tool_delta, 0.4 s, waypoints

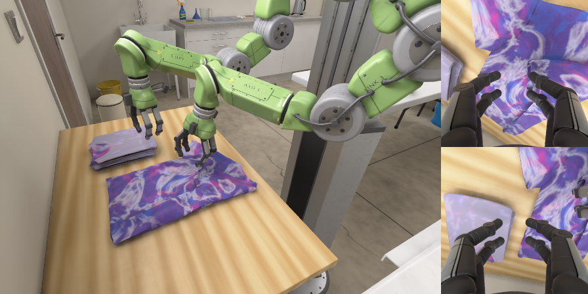R -233 403 682, 0 100 0, 68 0 -73, 38, tips 19 -27 147, 18 27 147, -18 28 147, -18 -27 147. L -81 447 605, -24 97 3, 85 23 -48, 47, tips 19 31 147, 18 -31 147, -18 -32 147, -18 31 147. Base. Camera 518, 1 57 82, 100 -1 0

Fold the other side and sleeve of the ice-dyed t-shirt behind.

R517503504500500497501t500501500i500500500m500500500r500501500 L489499498499501504501t500500500i500501500m500500500r500499500 B500500500
